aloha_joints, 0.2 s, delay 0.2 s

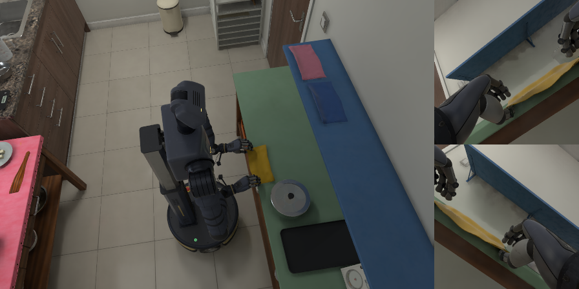R joints 4 25 -84 82 -98 -80 123, 361 -60 792, 88 8 -48, 47 8 88, 19, tips 16 31 124, 21 62 124, 4 66 124, -12 65 122, -27 67 109. L joints 8 38 -86 85 -99 -79 134, 372 138 793, 87 -16 -47, -45 12 -88, 24, tips 15 -28 124, 21 -67 125, 4 -68 125, -12 -67 121, -28 -69 109. Torso joints 782. Base. Camera 100 -701 2378, 5 50 -86, 98 -19 -6
[0.139, 0.659, -1.508, 1.488, -1.731, -1.376, 2.334, 0.25, 0.015, -0.028, 0.124, 0.021, -0.067, 0.125, 0.004, -0.068, 0.125, -0.012, -0.067, 0.121, -0.028, -0.069, 0.109, 0.076, 0.436, -1.458, 1.429, -1.712, -1.405, 2.145, 0.19, 0.016, 0.031, 0.124, 0.021, 0.062, 0.124, 0.004, 0.066, 0.124, -0.012, 0.065, 0.122, -0.027, 0.067, 0.109, 0.782, 0.000, 0.000, 0.000]

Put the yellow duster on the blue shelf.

[0.137, 0.662, -1.509, 1.494, -1.732, -1.378, 2.330, 0.12, 0.016, -0.038, 0.122, 0.021, -0.063, 0.124, 0.004, -0.064, 0.124, -0.012, -0.063, 0.121, -0.028, -0.065, 0.109, 0.079, 0.439, -1.456, 1.434, -1.714, -1.405, 2.143, 0.13, 0.016, 0.037, 0.122, 0.021, 0.061, 0.125, 0.005, 0.065, 0.125, -0.012, 0.061, 0.122, -0.027, 0.063, 0.109, 0.782, 0.000, 0.000, 0.000]
